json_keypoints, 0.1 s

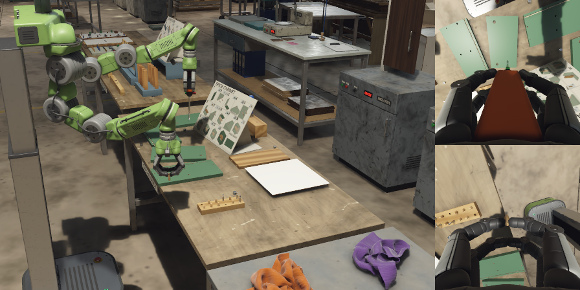R 388 -460 171, -1 0 -100, -96 27 1, 2, tips 18 -10 130, 18 9 130, -18 6 129, -18 -6 129. L 647 76 340, -3 1 -100, 34 94 0, 35, tips 18 26 146, 18 -25 146, -18 -25 146, -18 25 146. Base. Camera -37 -2078 988, 33 86 -39, 93 -36 0
{"right": {"points": [388.8, -460.9, 291.3, 398.9, -463.5, 171.3, 377.4, -457.4, 171.4], "thumb": [18.4, -9.6, 130.5], "index": [18.4, 8.8, 130.4], "middle": [-18.4, 6.0, 129.0], "ring": [-18.4, -5.9, 129.0]}, "left": {"points": [650.3, 74.7, 460.0, 656.2, 101.5, 340.0, 637.6, 49.7, 340.2], "thumb": [18.2, 25.7, 145.9], "index": [18.4, -25.4, 145.9], "middle": [-18.4, -25.5, 145.9], "ring": [-18.4, 25.5, 146.0]}, "base": [0.0, 0.0, 0.000]}

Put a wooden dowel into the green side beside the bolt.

{"right": {"points": [389.8, -457.8, 292.3, 398.7, -460.4, 172.3, 379.5, -455.0, 172.4], "thumb": [18.4, -1.0, 125.5], "index": [18.4, -6.2, 120.4], "middle": [-18.4, -4.8, 122.4], "ring": [-18.4, 4.9, 122.4]}, "left": {"points": [651.2, 78.5, 460.3, 654.5, 98.0, 340.2, 641.0, 60.2, 340.4], "thumb": [18.1, -4.4, 133.0], "index": [19.4, 18.4, 122.0], "middle": [-17.4, 18.5, 121.0], "ring": [-17.4, -17.5, 122.0]}}
